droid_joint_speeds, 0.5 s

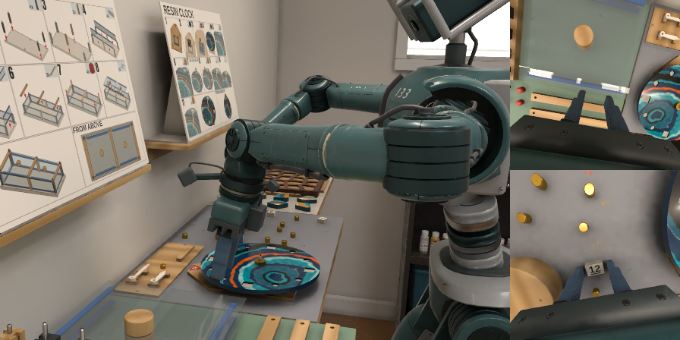R joints 93 27 -118 88 -86 64 -132, 485 -130 19, -1 0 -100, -21 98 0, 42. L joints 117 82 -121 126 -97 76 43, 383 347 141, 20 -1 -98, -1 -100 0, 35. Torso joints 439. Base. Camera 149 1116 482, 23 -95 -22, -97 -24 2

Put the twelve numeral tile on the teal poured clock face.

[0.00, 0.00, 0.00, 0.00, 0.00, 0.00, 0.00, 0.85, 0.00, 0.00, 0.00, 0.00, 0.00, 0.00, 0.00, 0.68, 0.000, 0.000, 0.000, 0.000]
